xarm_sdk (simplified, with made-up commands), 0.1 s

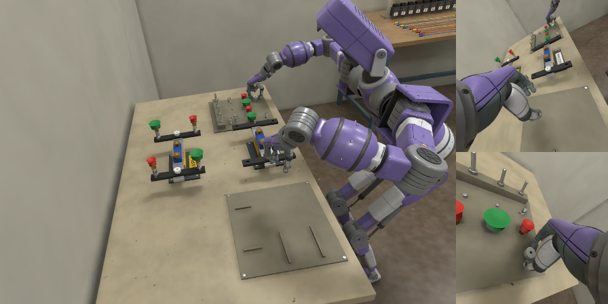R 427 -544 16, 0 0 -100, 86 -50 0, 20, tips 15 22 124, 15 71 125, 7 43 74, -10 41 66. L 506 247 196, 0 0 -100, -38 93 0, 42, tips 15 -18 124, 24 -75 126, 6 -75 125, -10 -40 66. Base. Camera 706 982 825, -5 -80 -60, -99 13 -9
right.set_servo_cartesian([426.9, -544.1, 15.6, -180.0, 0.2, 59.8])
right.set_gripper_position(174)
right.move_thumb(15.3, 22.4, 124.0)
right.move_index(15.2, 70.8, 125.2)
right.move_middle(6.6, 43.2, 74.4)
right.move_ring(-9.9, 40.5, 65.5)
left.set_servo_cartesian([506.1, 246.9, 196.0, 179.8, 0.2, -157.9])
left.set_gripper_position(370)
left.move_thumb(15.2, -18.4, 124.4)
left.move_index(24.2, -75.3, 125.6)
left.move_middle(6.2, -75.1, 125.3)
left.move_ring(-9.9, -40.1, 65.7)
base.move(0.0, 0.0, 0.0)

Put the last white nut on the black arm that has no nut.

right.set_servo_cartesian([427.0, -544.1, 15.8, -180.0, 0.2, 59.8])
right.set_gripper_position(136)
right.move_thumb(15.3, 25.5, 124.0)
right.move_index(15.2, 66.8, 125.2)
right.move_middle(6.6, 43.3, 74.5)
right.move_ring(-9.9, 41.3, 64.9)
left.set_gripper_position(368)
left.move_thumb(15.1, -18.6, 124.3)
left.move_index(24.2, -75.2, 125.6)
left.move_middle(6.1, -74.9, 125.4)
left.move_ring(-9.9, -39.9, 65.7)
base.move(0.1, 0.1, 0.0)
